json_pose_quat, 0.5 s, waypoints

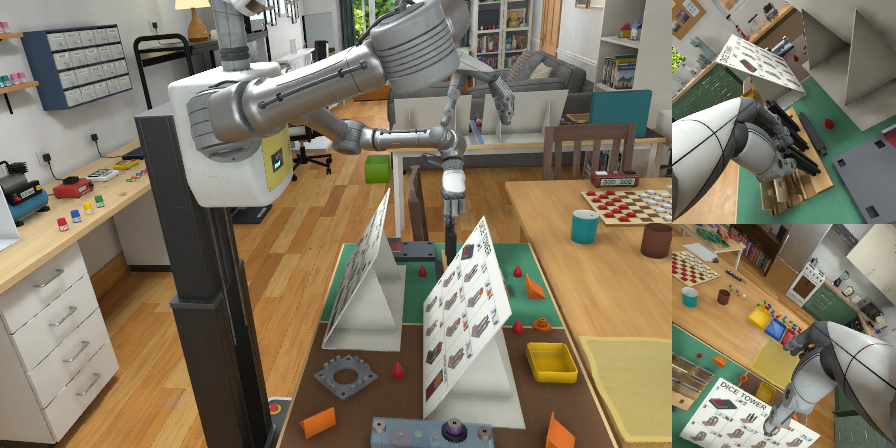R 562 7 527, 0 0 -100, 100 0 0, 104, tips 9 -10 133, 25 112 135, 7 113 135, -11 113 131. L 529 343 146, 0 0 -100, -7 100 0, 19, tips 16 -33 134, 26 -68 135, 7 -68 135, -11 -44 71. Base. Camera 460 -1066 769, -18 90 -40, 98 16 -8
{"right": {"position": [0.562, 0.007, 0.527], "rotation": [0.000, 0.707, 0.707, -0.002], "gripper": 0.104, "thumb": [0.009, -0.010, 0.133], "index": [0.025, 0.112, 0.135], "middle": [0.007, 0.113, 0.135], "ring": [-0.011, 0.113, 0.131]}, "left": {"position": [0.529, 0.343, 0.146], "rotation": [0.002, 0.037, -0.999, 0.002], "gripper": 0.019, "thumb": [0.016, -0.033, 0.134], "index": [0.026, -0.068, 0.135], "middle": [0.007, -0.068, 0.135], "ring": [-0.011, -0.044, 0.071]}, "base": [0.000, 0.000, 0.000]}

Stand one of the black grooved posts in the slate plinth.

{"left": {"position": [0.529, 0.343, 0.152], "gripper": 0.000, "thumb": [0.018, -0.054, 0.127], "index": [0.024, -0.058, 0.132], "middle": [0.007, -0.059, 0.131], "ring": [-0.011, -0.044, 0.066]}}
